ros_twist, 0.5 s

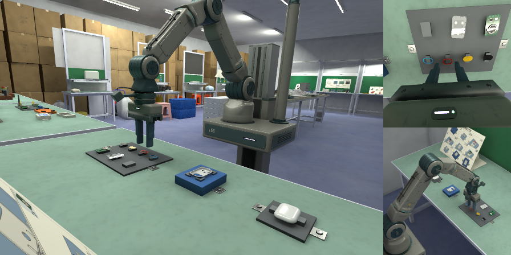R 593 -3 50, 0 -1 -100, 7 -100 1, 38. Camera 954 540 240, -71 -67 -22, -69 72 3

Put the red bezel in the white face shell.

twist: {linear: {x: 0.001, y: -0.001, z: -0.040}, angular: {x: 0.00, y: 0.00, z: 0.00}}
gripper: {position: 0.038}
